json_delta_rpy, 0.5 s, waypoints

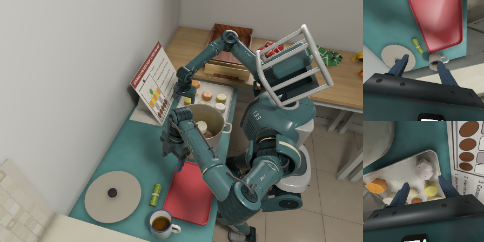R 462 -180 94, -2 -17 -99, 99 -12 0, 74. L 396 300 236, 10 15 -98, -81 58 1, 74. Base. Camera 252 782 985, 16 -67 -73, -97 -26 3

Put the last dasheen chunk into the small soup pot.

{"right": {"position": {"x": 3.8, "y": -1.6, "z": -52.0}}, "left": {"rotation": {"roll": 0.0, "pitch": -0.1, "yaw": 0.0}}, "base": {"forward": -0.5, "left": -0.3, "turn_left": 0.0}}
